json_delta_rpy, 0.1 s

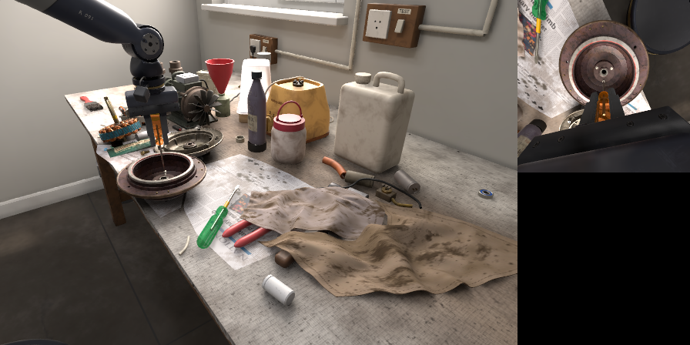R 585 47 130, 0 -1 -100, -97 22 -1, 19. Base. Camera 356 -702 461, 50 71 -49, 82 -57 0

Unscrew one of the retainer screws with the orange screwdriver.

{"arm": {"position": {"x": 1.2, "y": -0.8, "z": 0.1}, "rotation": {"roll": 0.1, "pitch": -0.1, "yaw": 13.1}, "grip": 0.00}}
